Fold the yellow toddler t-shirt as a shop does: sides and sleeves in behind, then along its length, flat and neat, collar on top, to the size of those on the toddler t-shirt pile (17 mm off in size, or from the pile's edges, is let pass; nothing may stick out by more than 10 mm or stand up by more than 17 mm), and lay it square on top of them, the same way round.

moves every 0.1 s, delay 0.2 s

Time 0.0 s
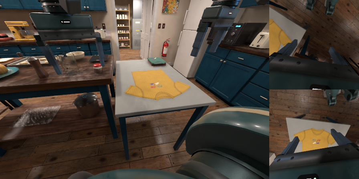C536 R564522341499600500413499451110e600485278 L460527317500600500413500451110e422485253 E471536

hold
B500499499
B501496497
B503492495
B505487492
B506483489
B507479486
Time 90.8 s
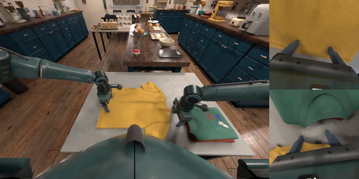C546 R558622312500600500501500400075e620534284 L459623336500600500501500400099e404529302 E500546

R495475506
R492470510500500500492
R485474515
R479481520500500500496
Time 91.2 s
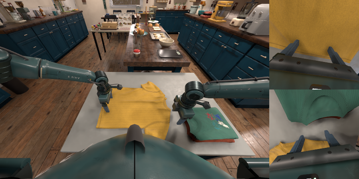C546 R558616313500600500501500400070e620532284 L459623336500600500501500400099e404529302 E500546

R475486523e477489524
R474489523500501500496
R474491524
R474492524500500500497
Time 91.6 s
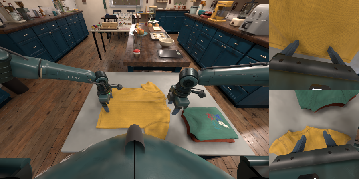C546 R549607320500600500501500400058e613527291 L459623336500600500501500400100e404529302 E500546

R473493524
R474493523
R479495519
R485497513
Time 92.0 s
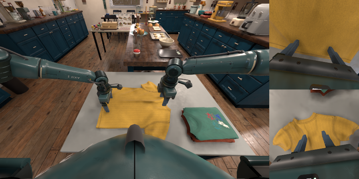C546 R539603329500600500500500400051e602525300 L459623336500600500501500400099e404529302 E500546

R492498507
hold
hold
hold
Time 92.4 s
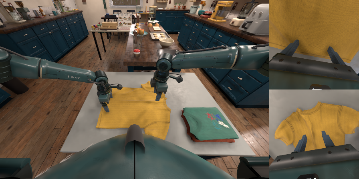C546 R531601336500600499500499400051e595525304 L459623336500600500501500400100e404529302 E500546

R504503502501500500506 L499496499
R508507504500500500520e504501498 L500489500500500500496
R513513506e504502498 L506484502
R515517507500500500509e505506498 L511483503
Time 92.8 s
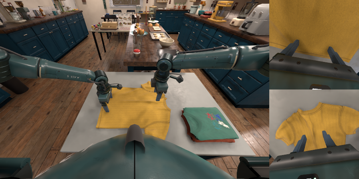C546 R532602337500600500501500400060e596525304 L459621336500600500501500400099e404528302 E500546

R513516506e504508499 L520488504
R508511504e504508499 L528494505500500500496
R505508503e501505500 L531498504
R504507502500500500503 L531499504
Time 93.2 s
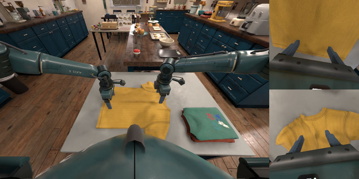C546 R537608339500600500500500400074e598527303 L463616337500600500501500400095e406526303 E500546

R504507502 L531500504
R505508501500500500503 L531499505500500500494
R504510501 L531499505
R504512502 L530501505e527502507
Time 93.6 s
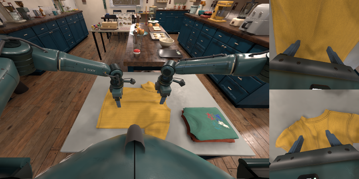C546 R539611341500600500500500400080e598529303 L479615340500600500501500400087e417527308 E500546

R504519502 L525509505
R504523501 L518517504
R502520500 L510520502
R501513500 L504516501
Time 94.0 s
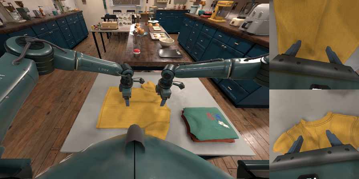C546 R541618341500600500500500400080e598532303 L490617342500600499501499400085e429528312 E500546

L501509501
R500502500
hold
hold
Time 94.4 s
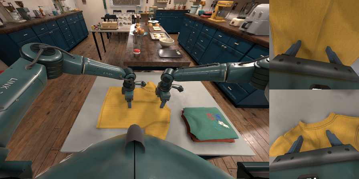C546 R541622342500600500500500400080e598536304 L492623342500600500501500400085e433533313 E500546

R500502502500500500506 L500502501500500500503
R500502503500500500512 L500502502500500500507
R500502504 L500502503
R500502503500500500508 L499502502500500500505
R500502503 L499502502
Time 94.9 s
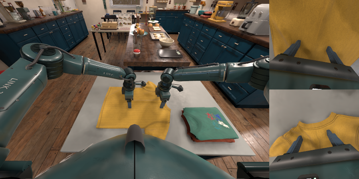C546 R541622342500600500500500400088e598536304 L492622343500600500501500400092e433533313 E500546

R500502503501500500506 L499502502500500500504
R500501504 L499502503
R500502504500500500506 L499502503500500500504
R500502504 L499502503
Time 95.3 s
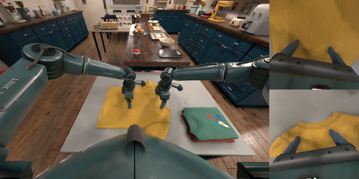C546 R541622344500600500500500400102e597536305 L492622344500600500501500400101e433533313 E500546

R500502503 L500502503
hold
R501501502
hold
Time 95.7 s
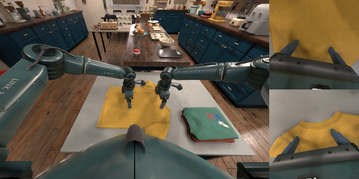C546 R541622345500600499500499400108e597536305 L492622345500600500501500400105e433534313 E500546

hold
R500495501 L498495500
R500487501501500499490e501489499 L496486501500500500490
R499477503e499485500 L492478503500500500490
R497472505500500500484 L488473504500500500482
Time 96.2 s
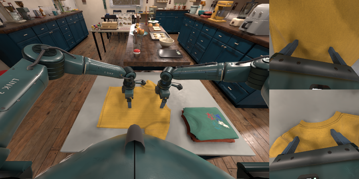C546 R541622345500600499500499400108e597536305 L492622345500600500501500400105e433533313 E500546

R494473510 L481475507
R492475515500500500491 L476478512500500500491
R490478516 L474481514
R490478517500500500493 L473482514500500500493
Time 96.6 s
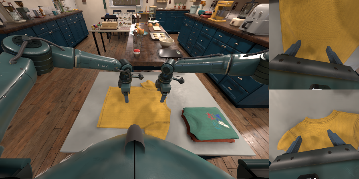C546 R540611347500600500500500400089e596530305 L487611347500600500501500400087e427527311 E500546

R490478517 L473482514
R491480517500500500497 L474483514500500501497
R493484514 L479486511
R495488510e491493503 L486489508
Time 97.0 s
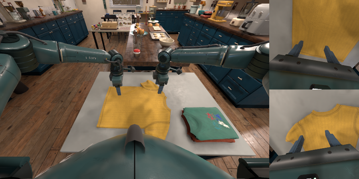C546 R536601355500600500501500400073e591527307 L475603352500600500501500400073e419524308 E500546

R497494505 L492494504
hold
hold
hold
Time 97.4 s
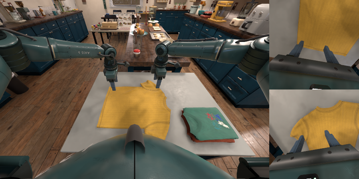C546 R533596359500600500501500400070e587526309 L468599356500600500501500400070e416522307 E500546

R499500490500500500497 L498501493
R498500479 L495501484500500500495
R497500468 L491500475e482491490
R496502459 L489500469500500500494e478490487
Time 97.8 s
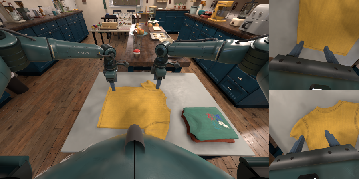C546 R533596357500600500501500400070e587525308 L468599355500600500501500400070e415522306 E500546

R496502455 L488501465e477492486
R496501454500500500486 L488501465499500500496
R496502454e513494491 L488501465
R496503455499500501493e510493492 L488501466500500500495
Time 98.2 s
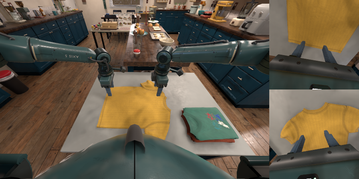C546 R532597341500600500501500400067e595523304 L464599342500600500501500400060e406519301 E500546

R495503455 L488502466
R495503455500500500493 L488503466499500500493
R495504455 L489502466
R495504455499500500494 L489503467499500500494
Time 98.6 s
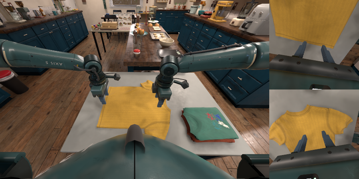C546 R531598321500600500501500400052e599521301 L458600327500600501501501400051e397517294 E500546

R495506455e497499502 L491505468e486499486
R495509456500500500496e493500505 L493507470500500500497e488501489
R495513457500500500500e489504508 L494510472e487512491
R494516460e485509511 L495513475499500500497e488518494
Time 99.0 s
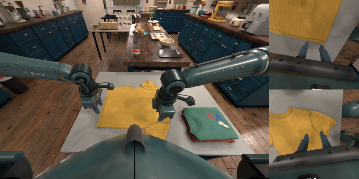C546 R529599301500600500501500400039e600520301 L454601313500600500501500400038e389517288 E500546

R495517471e485512511 L497515483
R497516483e489511509 L498515490
R499510492 L499510495500500500500
R500504497500500501497
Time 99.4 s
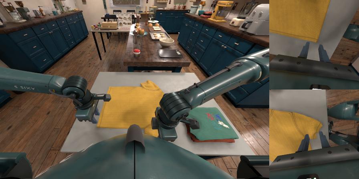C546 R527606285501600500501500400035e594523305 L452606302500600500501500400032e385523285 E500546

hold
hold
hold
hold
